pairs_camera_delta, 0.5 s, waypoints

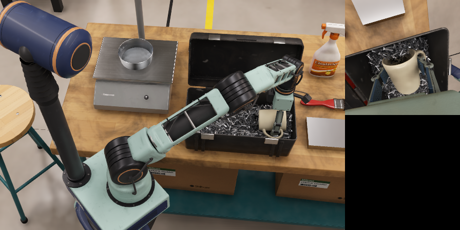R 376 32 1711, -2 67 75, -11 74 -66, 73. Camera 2282, -2 -59 -81

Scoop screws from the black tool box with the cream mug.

position x=-1 y=-15 z=-22 rotation rx=-2.0 ry=+17.8 rz=-12.8 grip=-10
